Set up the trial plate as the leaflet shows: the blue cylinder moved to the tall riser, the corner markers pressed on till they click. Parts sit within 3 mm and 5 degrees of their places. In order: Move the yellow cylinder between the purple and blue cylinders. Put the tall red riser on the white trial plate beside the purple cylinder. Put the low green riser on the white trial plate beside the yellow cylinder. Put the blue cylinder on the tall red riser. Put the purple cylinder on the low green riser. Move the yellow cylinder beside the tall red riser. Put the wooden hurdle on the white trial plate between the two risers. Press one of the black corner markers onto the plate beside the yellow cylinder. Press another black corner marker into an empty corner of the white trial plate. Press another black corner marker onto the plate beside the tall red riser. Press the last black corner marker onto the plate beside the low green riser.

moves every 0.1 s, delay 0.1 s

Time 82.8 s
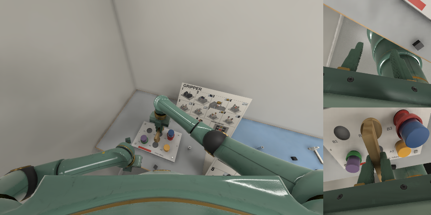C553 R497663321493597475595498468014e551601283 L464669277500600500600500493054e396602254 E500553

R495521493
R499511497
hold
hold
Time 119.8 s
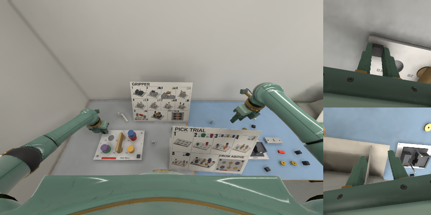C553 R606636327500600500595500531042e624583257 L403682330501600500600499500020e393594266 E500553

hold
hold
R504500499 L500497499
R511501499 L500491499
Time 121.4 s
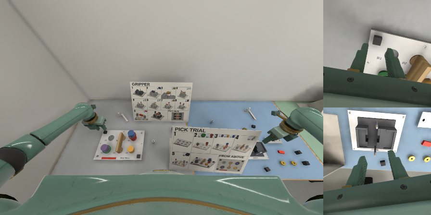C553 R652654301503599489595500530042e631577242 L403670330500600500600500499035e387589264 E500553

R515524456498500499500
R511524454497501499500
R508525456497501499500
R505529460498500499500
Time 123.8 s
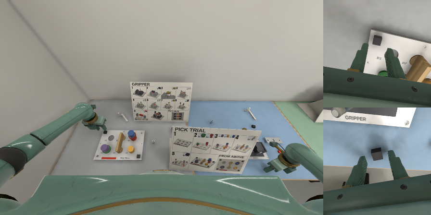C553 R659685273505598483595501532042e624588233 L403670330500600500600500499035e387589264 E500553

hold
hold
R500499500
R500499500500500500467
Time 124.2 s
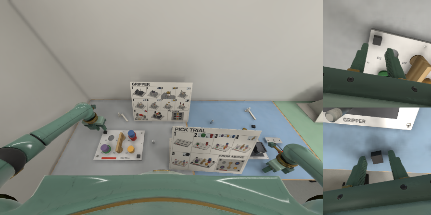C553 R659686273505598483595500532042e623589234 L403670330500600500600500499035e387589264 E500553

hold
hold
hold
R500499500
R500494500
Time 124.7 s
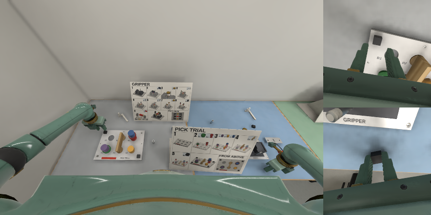C553 R659686273505598483595500532019e623589234 L403670330500600500600500500035e387589264 E500553

R500488500
R500479500
R500473499
R500476499
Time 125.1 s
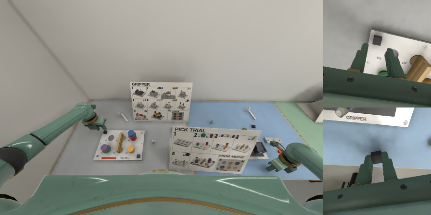C553 R659681273506598483595500532019e626585231 L403670330500600500600500500035e387589264 E500553

R500484499
R500493500500500500500
hold
hold
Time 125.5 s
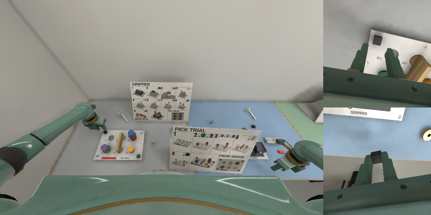C553 R659674273506598483595500533019e630579228 L403670330500600500600500500035e387589264 E500553

R497491500e502496495 L506498503
R492482500500502500500 L514496507
R480475500500505500500 L526494513
R466470501500507501500 L537492518
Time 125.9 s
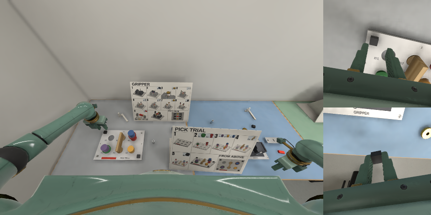C553 R657670273506598484595499531019e631577226 L406669332500600500600500499035e388590265 E500553

R457469502499508501500 L543491521
R453470502499509501500 L544491522
R452470502499510501500e506480498 L544490522
R452471501499510501500 L544490521
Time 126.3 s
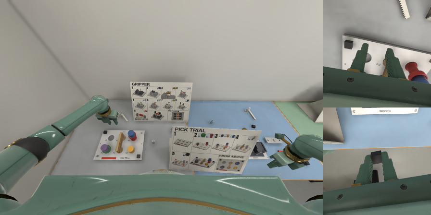C553 R640657274505599483598499520019e636563223 L423665340500600500600500500035e398592274 E500553

R453472501499510501500e501494497 L545490522
R456474501499509501500e500499498 L545491522
R466484502500507501500e501499504 L544492521
R477495501500505501500e502497508 L540494519
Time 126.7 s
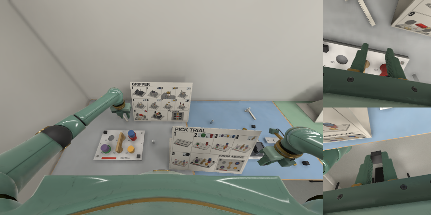C553 R620646275502598482600499506019e637560221 L443661350500600500600500500035e413593285 E500553

R488500501e501499506 L529499514
Re500500503 L517504508
R499500499500501500500 L507504503
hold
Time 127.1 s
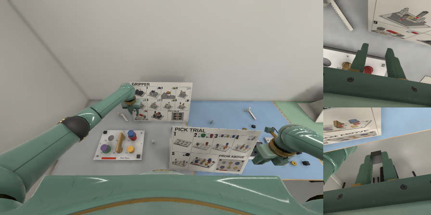C553 R614644275500598482600500502019e637559223 L456661356500600500600500500035e425591292 E500553

hold
R500499500
hold
B500505500
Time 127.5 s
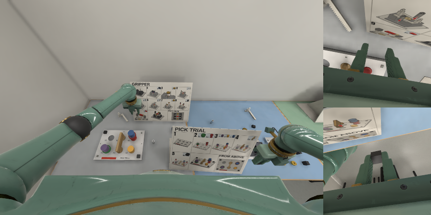C553 R614644275500598482600500501019e637559223 L456661357500600500600500499035e426591292 E500553

B500513499
R498499500 B500523499
B501532499
B501540498
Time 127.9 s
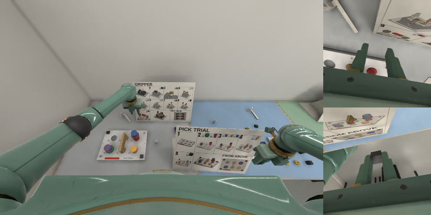C553 R613645275500598482600500501019e638559224 L456661357500600500600500499035e427591292 E500553

B500546498
B500551498
B501554497
B501556497
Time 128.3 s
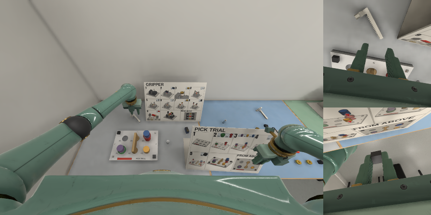C553 R614645275500598482600500501019e640559224 L456661357500600500600500499035e428591292 E500553

B501555498
B501553498
B501550498
B500545498
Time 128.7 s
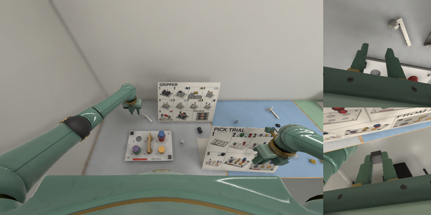C553 R614644275500598482600500501019e640559224 L456661356500600500600500499035e429591292 E500553

B500537498
B501529499
B500520499
B500511499
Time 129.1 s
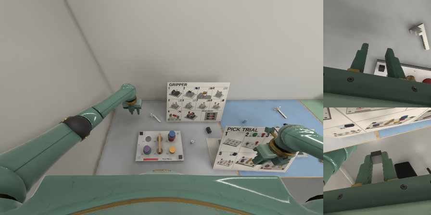C553 R614644275500598482600500501019e639559224 L457661357500600500600500499035e427591292 E500553

hold
hold
hold
hold
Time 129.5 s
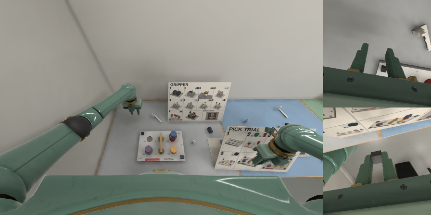C553 R614645275500598482600500501019e637559224 L456661356500600500600500499035e425591292 E500553

hold
hold
hold
R492498502
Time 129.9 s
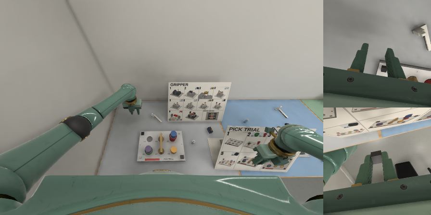C553 R614644275500598482600500501019e637559224 L456661356500600500600500499035e426591292 E500553

R481496505
R472494508e503495523
R467493510e498513516
R463493512e492532510
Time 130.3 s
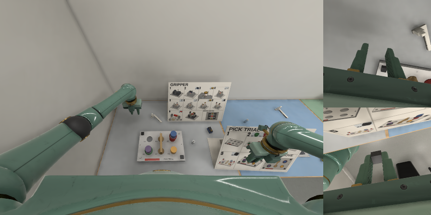C553 R605643277501598482600499501019e638557230 L456661356500600500600500499035e426591292 E500553

R456492515
R451490519
R449488524501499500500
R450488526
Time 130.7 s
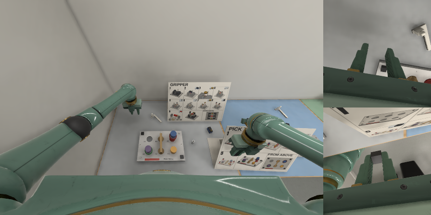C553 R586639285501598482600499501019e633574238 L456661357500600500600500499035e426591292 E500553

R451490527
R453495528e467527545
R456506529e463528538
R459518529e460528529
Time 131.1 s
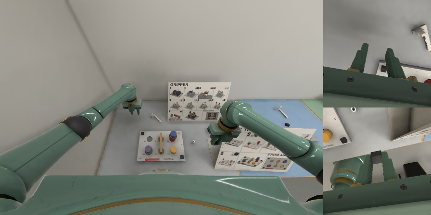C553 R565637296501598482600499501019e620588257 L456661356500600500600500499035e426591292 E500553

R463527529501499501500e457527521
R465531529e455526516
R467532530e454523513
R468533531e453519513
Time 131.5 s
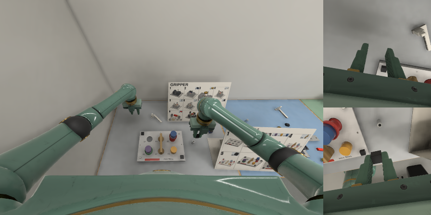C553 R549649309501598482600499502019e602599268 L456661356500600500600500499035e426591292 E500553

R470532532e453513514
R471533531
R475537528
R482537523
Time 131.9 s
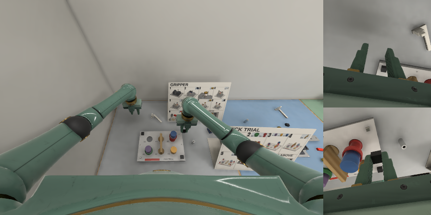C553 R535663323501598482600499502019e581605275 L456661356500600500600500499035e426591292 E500553

R491530513
R498521504
R501511500
R502504499
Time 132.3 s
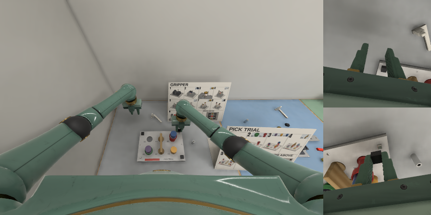C553 R532674328501599483600499502019e570604279 L456661356500600500600500499035e426591292 E500553

hold
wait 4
R500500499
hold
R500500500
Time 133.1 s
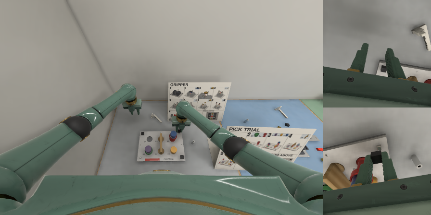C553 R532675328501599484600500502019e570605279 L456661356500600500600500499035e426591292 E500553

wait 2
R501504499500500499500
R502510499
R503513499
R503513500500500500500
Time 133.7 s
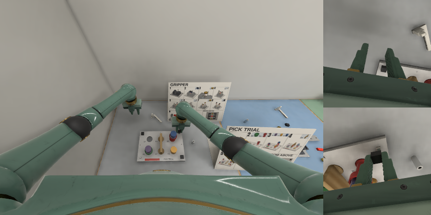C553 R532677328502599483600499502019e569605279 L456661356500600500600500499035e426591292 E500553

R502511500
R500509500
R500507499
R500507500
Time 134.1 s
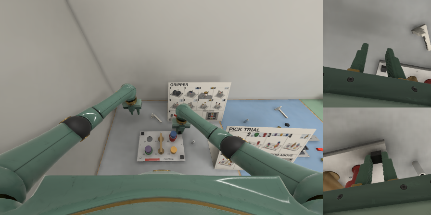C553 R533682328502598483600499502019e568605279 L456661357500600500600500499035e426591292 E500553

R500506500
hold
hold
R500503500
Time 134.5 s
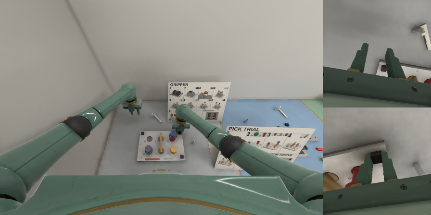C553 R533683329502599483600499502020e567604280 L456661357500600501600500499035e426591293 E500553

R500499500
hold
hold
hold
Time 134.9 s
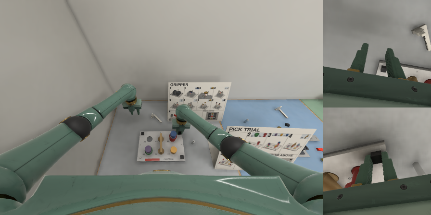C553 R533683328502599483600499502019e568605279 L456661356500600500600500499035e426591292 E500553

hold
R500498500500500500516
hold
hold
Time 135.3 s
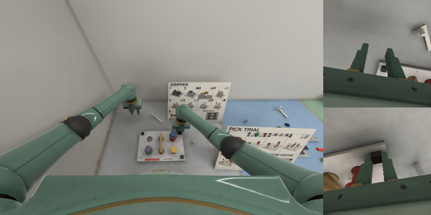C553 R533683328502599483600499502019e568605279 L456661356500600500600500499035e426591292 E500553

hold
hold
hold
R500492500
R500480500
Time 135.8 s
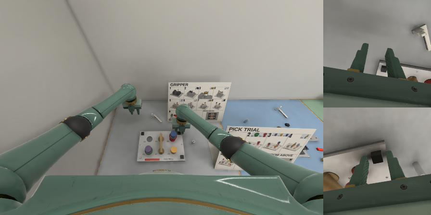C553 R533682328502599483600499502035e568605279 L456661356500600500600500499035e426591292 E500553

R500465499
R501454499500501500504
R504449502501504500500
R508451505502508500500
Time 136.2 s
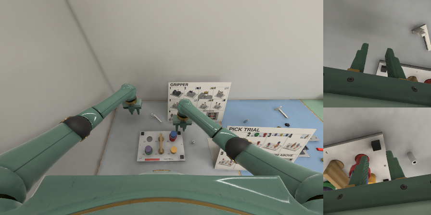C553 R533668328501599484600499502038e573605278 L456661356500600500600500499035e426591292 E500553

R511461507503512500500
R514471509504516499500
R516475510504518499500
R517475510505518499500
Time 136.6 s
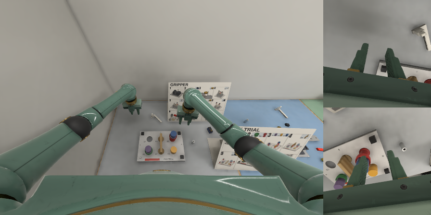C553 R538651331499599490599499484039e580602279 L456661356500600500600500499035e426591292 E500553

R516476510505518499505
R515479509505517499500
R512489507504513499497
R508498504502508499500
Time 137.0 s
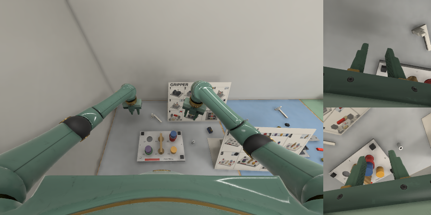C553 R545641336499600498591500458044e587599280 L456661356500600500600500499035e426591292 E500553

R504501502501504499500
hold
hold
hold
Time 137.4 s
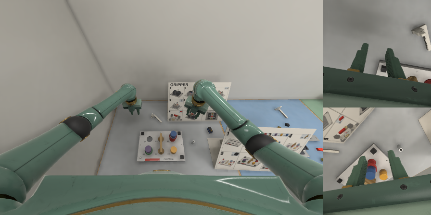C553 R547641337500600500587500451042e588599279 L456661356500600500600500499035e426591292 E500553

hold
B500499500
B500495501
B499490503
B498485504
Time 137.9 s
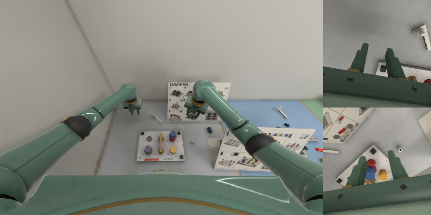C553 R547641337500600500588500452042e589599279 L457661356500600500600500499035e426591292 E500553

B498479505
B498473506
B497469507
B497465508
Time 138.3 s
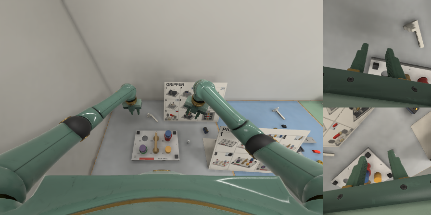C553 R547641337500600500588500452042e587599279 L456661356500600500600500499035e425591293 E500553

B497461509
B496457510
B496453511
B496450512
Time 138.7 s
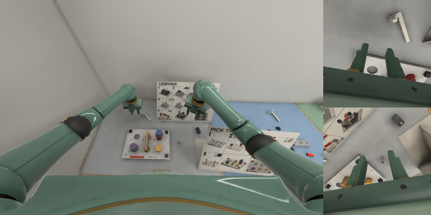C553 R547641337500600500588500452042e586599279 L456661356500600500600500499035e424591293 E500553

B495448512
B495447512
B495445513
B495445513
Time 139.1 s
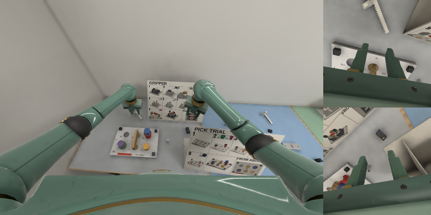C553 R547641337500600500588500452042e585599279 L456661357500600500600500499035e423591293 E500553

B496445513
B496445513
B495447512
B495449512
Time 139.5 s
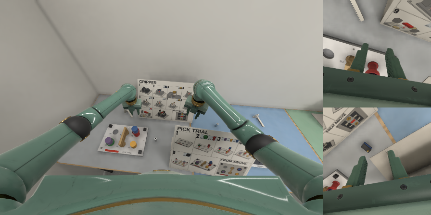C553 R547641337500600500588500452042e585599279 L456661356500600500600500499035e423591293 E500553

B496450511
B496453511
B496457510
B497460509
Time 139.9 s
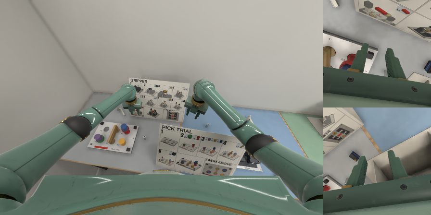C553 R546641337500600500588500452042e585599279 L456661356500600500600500499035e423591293 E500553

B497464508
B497469507
B497473506
B498478505
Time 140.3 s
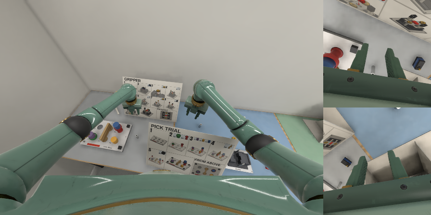C553 R547641337500600500588500452042e586599279 L456661356500600500600500499035e424591293 E500553

B499484504
B499489503
hold
hold
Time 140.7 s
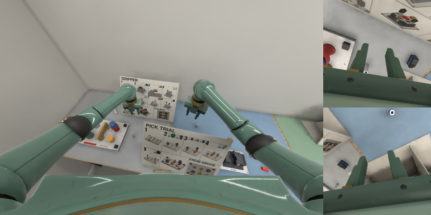C553 R547641337500600500588500452042e587599279 L456661356500600500600500499035e425591292 E500553

hold
hold
hold
R507502498
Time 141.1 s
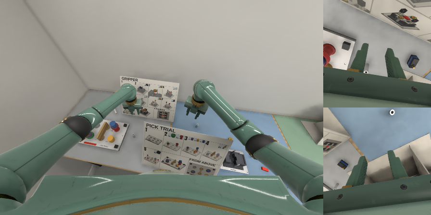C553 R547641337500600500588500452042e588599279 L456661356500600500600500499035e426591292 E500553

R516504497501500500500
R529508495502500499500
R540512494
R546515492502500499500
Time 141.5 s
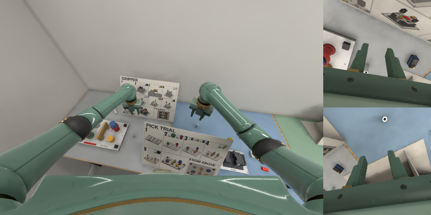C553 R556643335501600502588500452042e593600276 L456661356500600500600500499035e426591292 E500553

R548515492502501499500
R549515492502501498500
R549515492502500498500e522497475
R549515492503500499500e520497476
